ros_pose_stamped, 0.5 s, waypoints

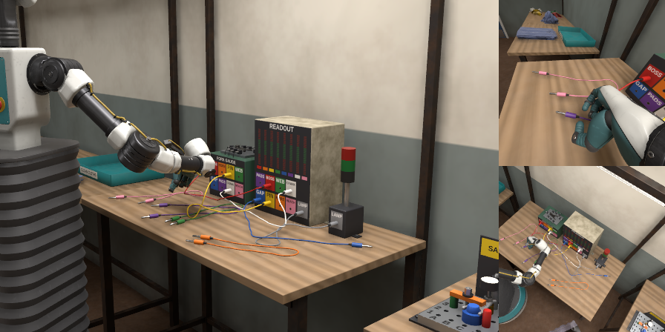R 368 -332 917, -20 41 -89, 90 44 0, 12, tips 18 28 106, 18 66 108, 6 44 74, -10 40 67, -21 39 59. Base. Camera -1363 -1359 1435, 90 37 -21, 38 -92 0
pose: {position: {x: 0.3682, y: -0.3325, z: 0.9170}, orientation: {x: -0.514, y: -0.824, z: -0.125, w: 0.200}}
gripper: {position: 0.0125}
thumb: {thumb_x: 0.0175, thumb_y: 0.0275, thumb_z: 0.1061}
index: {index_x: 0.0176, index_y: 0.0663, index_z: 0.1076}
middle: {middle_x: 0.0059, middle_y: 0.0436, middle_z: 0.0743}
ring: {ring_x: -0.0103, ring_y: 0.0400, ring_z: 0.0666}
little: {little_x: -0.0213, little_y: 0.0388, little_z: 0.0594}
base: {forward: 0.0000, left: 0.0000, turn_left: 0.000}

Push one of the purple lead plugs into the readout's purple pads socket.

pose: {position: {x: 0.3764, y: -0.3006, z: 0.8671}, orientation: {x: -0.455, y: -0.859, z: -0.111, w: 0.207}}
thumb: {thumb_x: 0.0176, thumb_y: 0.0272, thumb_z: 0.1060}
index: {index_x: 0.0175, index_y: 0.0662, index_z: 0.1075}
middle: {middle_x: 0.0058, middle_y: 0.0436, middle_z: 0.0742}
ring: {ring_x: -0.0104, ring_y: 0.0400, ring_z: 0.0663}
little: {little_x: -0.0209, little_y: 0.0389, little_z: 0.0592}
